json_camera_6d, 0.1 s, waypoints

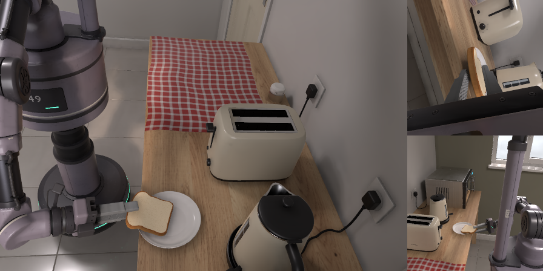R -189 196 813, 87 -3 49, 36 -63 -69, 30. Camera 764, 12 -70 -71
{"arm": {"position": [-0.189, 0.196, 0.813], "rotation": [-0.327, -0.777, 0.538, 0.365, -0.629, -0.687], "gripper": 0.030}}

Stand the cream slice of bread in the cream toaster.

{"arm": {"position": [-0.190, 0.196, 0.813], "rotation": [-0.313, -0.780, 0.542, 0.368, -0.626, -0.688], "gripper": 0.010}}
